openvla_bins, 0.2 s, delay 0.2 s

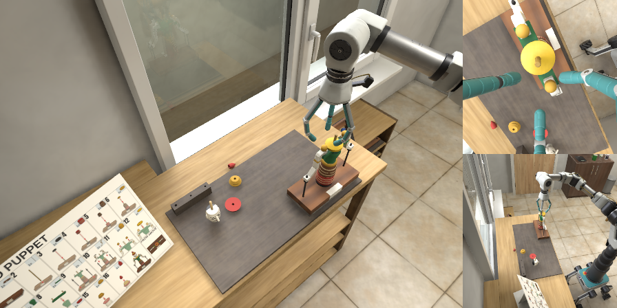R 270 -53 889, 8 65 76, -34 73 -59, 55, tips 0 -33 199, 30 18 200, -30 17 199. Base. Camera 950, -7 -64 -76

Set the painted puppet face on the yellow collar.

88 151 135 125 107 103 80 128 128 128 128 128 128 128 128 128 128 128 128
